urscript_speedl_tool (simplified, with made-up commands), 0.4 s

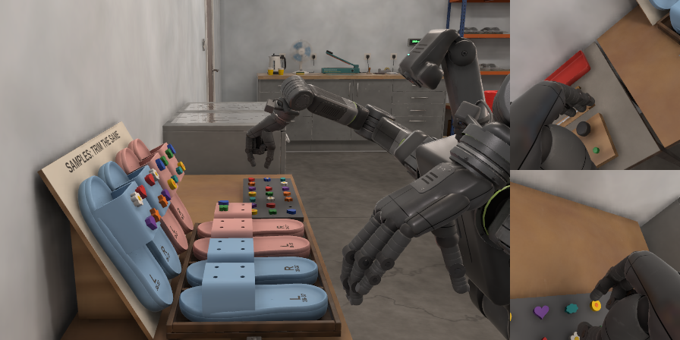R 13 311 1352, 0 100 -1, -83 1 56, 16, tips 15 25 124, 15 69 126, 6 43 74, -10 40 66, -21 39 59. L 162 247 493, 0 100 0, 100 0 2, 96, tips 15 12 123, 21 -106 124, 4 -106 125, -13 -107 122, -28 -104 102. Base. Camera 432, 0 24 97, 100 0 0

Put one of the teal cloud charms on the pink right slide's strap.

right: speedl(in_tool([-0.223, 0.066, 0.006, 0.00, 0.00, -0.30]), a=5)
right: rq_move(214)
right: set_thumb([0.000, 0.000, 0.000])
right: set_index([0.000, 0.000, 0.000])
right: set_middle([0.000, 0.000, 0.000])
right: set_ring([0.000, 0.000, 0.000])
right: set_little([0.000, 0.000, 0.000])
left: speedl(in_tool([0.000, 0.000, 0.000, 0.00, 0.00, 0.00]), a=5)
left: rq_move(0)
left: set_thumb([0.000, 0.000, 0.000])
left: set_index([0.000, 0.000, 0.000])
left: set_middle([0.000, 0.000, 0.000])
left: set_ring([0.000, 0.000, 0.000])
left: set_little([0.000, 0.000, 0.000])
set_base([0.000, 0.000, 0.000])
